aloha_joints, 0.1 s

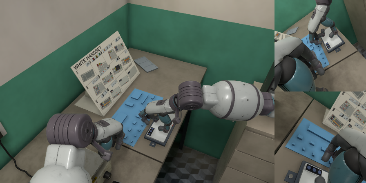R joints 19 63 1 125 43 -71 38, 588 -431 49, 0 0 -100, 100 -9 0, 23, tips 24 31 133, 23 95 139, 9 54 93. L joints 81 11 -52 98 70 -85 -20, 642 -190 154, 0 0 -100, -2 100 0, 30, tips 21 -33 153, 30 -83 155, 6 -83 154. Torso joints 464. Base. Camera 368 145 786, 35 -66 -66, -88 -47 0
[1.419, 0.190, -0.909, 1.703, 1.219, -1.484, -0.341, 0.25, 0.021, -0.033, 0.153, 0.030, -0.083, 0.155, 0.006, -0.083, 0.154, 0.337, 1.108, 0.019, 2.185, 0.756, -1.244, 0.660, 0.19, 0.024, 0.031, 0.133, 0.023, 0.095, 0.139, 0.009, 0.054, 0.093, 0.464, 0.000, 0.000, 0.000]

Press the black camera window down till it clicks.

[1.418, 0.190, -0.910, 1.701, 1.219, -1.483, -0.342, 0.25, 0.021, -0.033, 0.153, 0.030, -0.083, 0.154, 0.006, -0.083, 0.154, 0.361, 1.144, 0.054, 2.203, 0.820, -1.286, 0.663, 0.23, 0.024, 0.025, 0.133, 0.024, 0.091, 0.135, 0.009, 0.054, 0.093, 0.464, 0.000, 0.000, 0.000]
